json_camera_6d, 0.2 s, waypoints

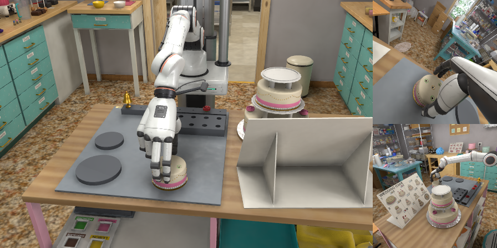R -54 116 1052, 2 87 50, -20 49 -85, 116, tips 21 -2 177, 33 136 178, 9 135 178, -14 57 93, -31 55 84. Base. Camera 694, -2 -87 -50
{"arm": {"position": [-0.054, 0.116, 1.052], "rotation": [0.980, 0.079, -0.185, -0.200, 0.495, -0.846], "gripper": 0.116, "thumb": [0.021, -0.002, 0.177], "index": [0.033, 0.136, 0.178], "middle": [0.009, 0.135, 0.178], "ring": [-0.014, 0.057, 0.093], "little": [-0.031, 0.055, 0.084]}, "base": [0.000, 0.000, 0.000]}

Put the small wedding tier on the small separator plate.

{"arm": {"position": [-0.053, 0.120, 1.055], "rotation": [0.980, 0.079, -0.185, -0.200, 0.494, -0.846], "gripper": 0.116, "thumb": [0.021, -0.002, 0.177], "index": [0.033, 0.136, 0.178], "middle": [0.009, 0.135, 0.178], "ring": [-0.014, 0.057, 0.093], "little": [-0.030, 0.056, 0.084]}, "base": [0.000, 0.000, 0.000]}
